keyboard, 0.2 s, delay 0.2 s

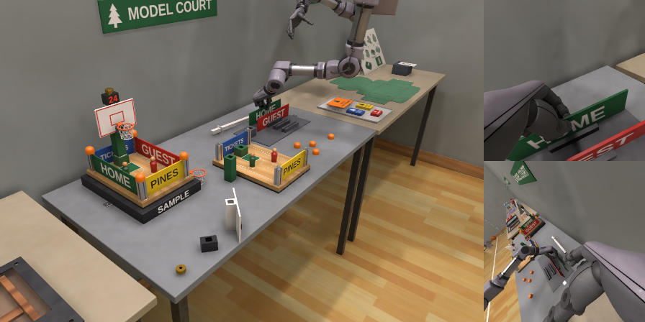R 318 344 2059, 33 48 -81, -90 43 -11, 96, tips 15 -12 123, 26 105 124, 5 106 125, -16 106 122, -40 102 103. L 126 674 1758, 19 95 25, 78 1 -63, 0, tips 15 -41 124, 21 -54 125, 5 -54 125, -11 -40 62, -27 -38 56. Base. Camera 753, 0 49 87, 100 -1 0

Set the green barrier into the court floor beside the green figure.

L> a6 r29 s24 q4 j1 ring 0 -1 -1 little 0 -1 -2
